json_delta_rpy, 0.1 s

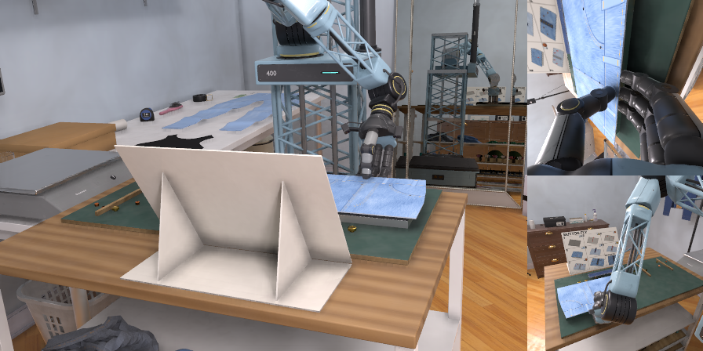R 517 362 57, 74 0 -68, -68 -1 -74, 2, tips 0 -11 174, 30 15 179, 0 14 178, -30 14 178. Base. Camera 1952 777 520, -86 -43 -29, -43 90 -7

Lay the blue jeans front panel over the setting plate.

{"arm": {"position": {"x": 0.0, "y": 0.3, "z": -1.5}, "rotation": {"roll": 0.2, "pitch": 1.2, "yaw": 0.0}, "grip": 0.00}}
